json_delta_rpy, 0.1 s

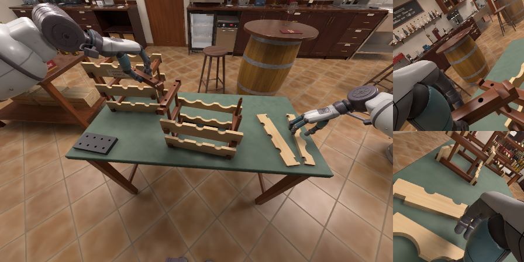R 708 -511 44, 0 6 -100, 10 99 6, 51, tips 21 22 153, 30 94 154, 5 93 155. L 726 272 318, 24 -14 -96, -79 54 -28, 19, tips 21 -36 153, 30 -75 154, 6 -76 154. Base. Head 5 50. Camera 211 7 592, 64 5 -77, 8 -100 0

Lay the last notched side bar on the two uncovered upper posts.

{"right": {"rotation": {"roll": 0.0, "pitch": -0.2, "yaw": 0.1}, "grip": 0.43}, "left": {"position": {"x": -5.0, "y": -22.9, "z": 6.5}, "rotation": {"roll": -0.1, "pitch": 0.2, "yaw": -3.5}, "grip": 0.04}}
